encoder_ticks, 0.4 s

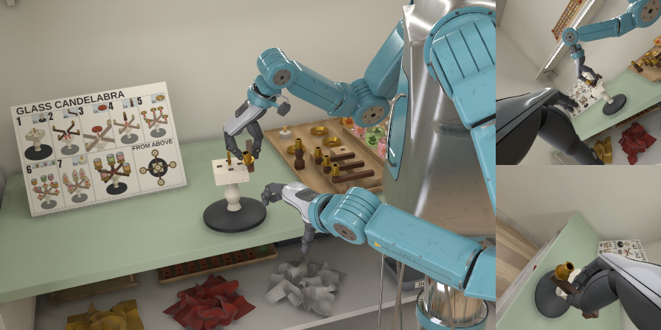R joints 29 13 -33 113 6 -104 20, 450 -143 191, -11 -21 -97, 97 18 -15, 8, tips 16 33 124, 21 56 125, 5 57 126. L joints -24 29 -13 133 45 -32 -28, 325 114 173, 39 -37 -84, -62 57 -54, 96, tips 15 12 123, 21 -106 124, 4 -106 125. Torso joints 419. Base. Camera 171 1050 763, 21 -87 -44, -98 -19 -8
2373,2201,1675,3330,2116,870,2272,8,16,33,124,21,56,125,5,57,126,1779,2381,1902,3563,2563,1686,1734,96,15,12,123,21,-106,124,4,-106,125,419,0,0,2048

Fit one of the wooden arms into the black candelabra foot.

2488,2192,1579,3174,2219,951,2274,0,20,59,113,20,39,117,5,47,121,1779,2382,1901,3562,2565,1688,1733,96,15,12,123,21,-106,124,4,-106,125,419,0,0,2048
